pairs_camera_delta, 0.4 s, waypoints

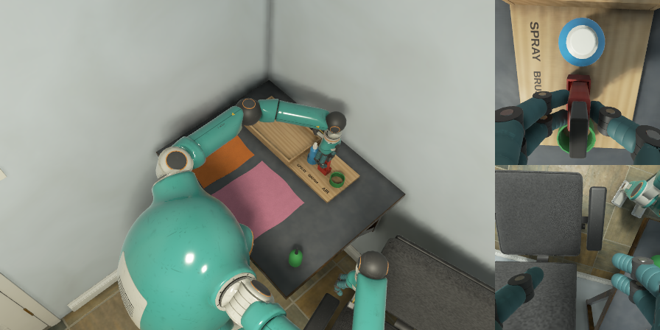R 310 376 1331, 1 56 83, -86 -42 29, 69, tips 0 -44 145, 12 43 146, -12 43 146. L 299 -15 1768, 0 56 83, 78 -52 35, 15, tips 0 18 145, 12 -15 146, -12 -14 146. Base. Camera 1550, -2 -55 -83

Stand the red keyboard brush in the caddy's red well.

R: position x=+0 y=+0 z=+0 rotation rx=+0.0 ry=+0.3 rz=+0.5 grip=+1 thumb thumb_x=+0 thumb_y=-1 thumb_z=+0 index index_x=+0 index_y=+1 index_z=+0 middle middle_x=+0 middle_y=+1 middle_z=+0 | L: position x=+0 y=-1 z=-2 grip=+4 thumb thumb_x=+0 thumb_y=+2 thumb_z=+0 index index_x=+0 index_y=-3 index_z=+0 middle middle_x=+0 middle_y=-3 middle_z=+0 | base forward=+0 left=+0 turn_left=+0.0
